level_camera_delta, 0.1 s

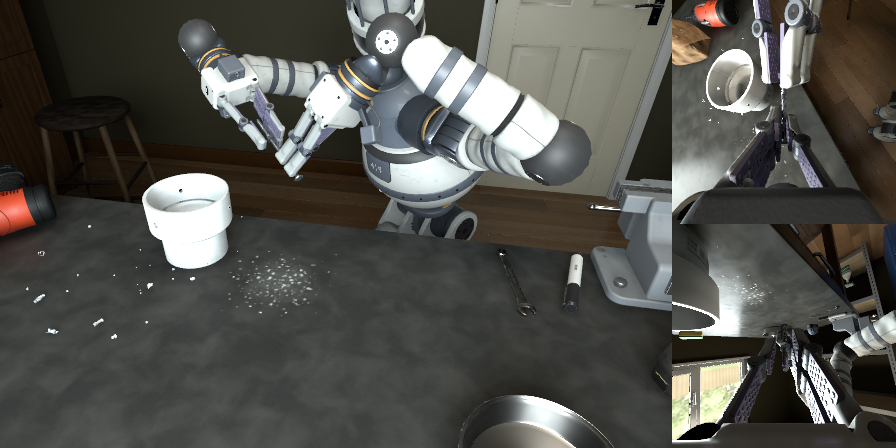R -113 296 727, 56 50 -66, 80 -11 59, 20. L -67 319 683, -61 79 8, 56 36 74, 5. Camera 460, 0 54 84, 100 0 0

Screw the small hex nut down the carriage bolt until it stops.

R501500499465469542500 L500500500500500500495
